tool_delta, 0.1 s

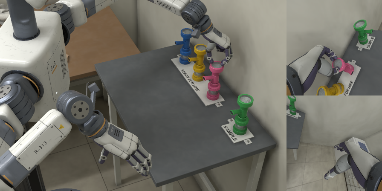R -58 867 732, 0 100 0, 99 0 -14, 96, tips 15 -12 123, 21 106 124, 4 106 125, -13 107 122, -28 104 102. L 274 1001 1342, 0 100 0, -98 0 19, 27, tips 15 -26 124, 23 -67 125, 6 -68 125, -10 -40 66, -21 -39 59. Base. Camera 1186, -1 66 75, 100 1 0

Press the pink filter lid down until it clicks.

L500500503500500500501t500501501i501498501m500500500r500499500l500500501 B500500500
